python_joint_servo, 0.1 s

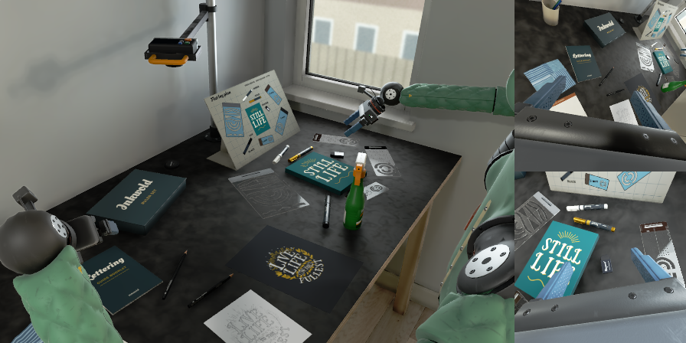R joints 109 101 -114 105 -79 42 -22, 655 -720 133, 66 25 -71, 35 -94 0, 98. L joints 42 56 -7 101 -82 87 -9, 772 465 346, 41 -67 -62, -68 -68 28, 110. Torso joints 688. Base. Camera 174 901 882, 41 -76 -50, -88 -48 1
right.servo_j([1.899, 1.757, -1.996, 1.835, -1.382, 0.734, -0.390])
right.gripper.move(0.098)
left.servo_j([0.728, 0.984, -0.122, 1.768, -1.429, 1.519, -0.158])
left.gripper.move(0.110)
torso.move(0.688)
base.move(0.000, 0.000, 0.000)

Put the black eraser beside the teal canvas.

right.servo_j([1.904, 1.787, -1.930, 1.854, -1.379, 0.809, -0.383])
right.gripper.move(0.110)
left.servo_j([0.728, 0.983, -0.123, 1.767, -1.430, 1.519, -0.158])
